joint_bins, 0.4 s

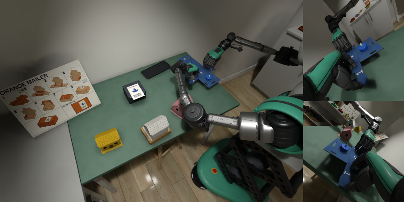R joints 67 35 -56 66 110 -75 -74, 574 -118 80, 0 25 -97, -1 97 25, 47, tips 14 5 125, 21 67 125, 3 67 124, -12 70 122, -28 72 110. L joints 70 31 -63 69 110 -66 -67, 572 51 80, 0 -25 -97, -2 97 -25, 46, tips 14 -5 125, 21 -67 125, 4 -66 124, -12 -70 122, -27 -72 109. Torso joints 224. Base. Camera 95 716 861, 49 -33 -80, -58 -81 -2

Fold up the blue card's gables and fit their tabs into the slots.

128 133 132 127 130 122 124 11 128 133 126 128 118 125 129 122 126 128 122 128 128 122 128 127 135 132 131 129 124 125 12 129 122 126 129 137 126 128 134 126 128 133 128 128 133 128 128 128 128 128
